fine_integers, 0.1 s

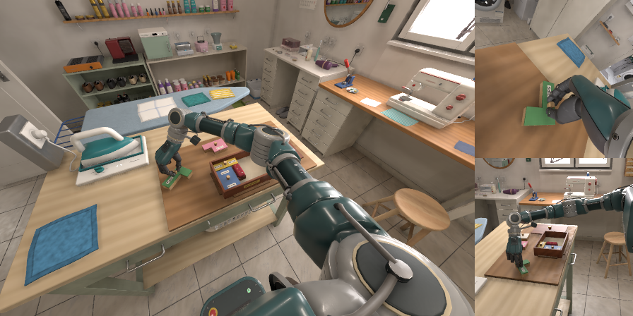R 588 26 51, -1 -1 -100, -31 95 0, 9, tips 15 33 125, 24 58 126, 7 57 126, -10 40 66, -21 39 60. Base. Head -26 48. Camera 126 -36 571, 60 -29 -75, -43 -90 0
58782,2623,5134,4924,-30939,65,935,1500,3326,12473,2393,5779,12593,672,5744,12552,-997,3997,6610,-2106,3903,5951,0,0,0,-4487,8422

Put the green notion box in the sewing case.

58795,2603,5122,4921,-30937,68,0,1550,3809,12319,2337,5599,12483,622,5591,12452,-1001,4001,6526,-2162,3913,5902,-1,1,-1,-4479,8424
